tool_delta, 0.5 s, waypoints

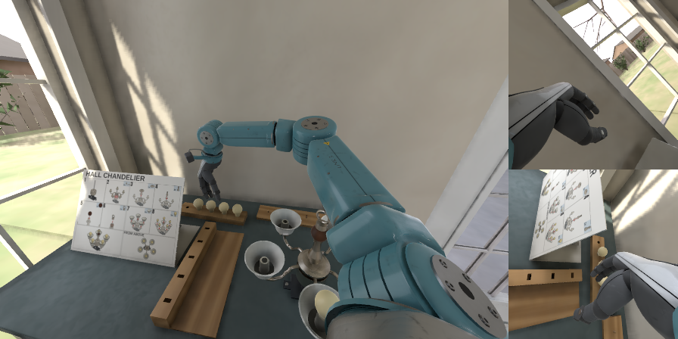R -146 335 499, 25 92 -30, -59 39 71, 69, tips 15 5 125, 21 89 126, 4 88 125. L -621 -159 -229, -47 82 33, 67 57 -47, 30, tips 16 -24 124, 21 -69 125, 4 -69 125. Base. Head -54 25. Camera 541, 0 42 91, 100 0 0

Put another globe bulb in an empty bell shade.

R414629564482507519501t500500500i500500500m500500500 L500500500t500500500i500500500m500500500 B500500500
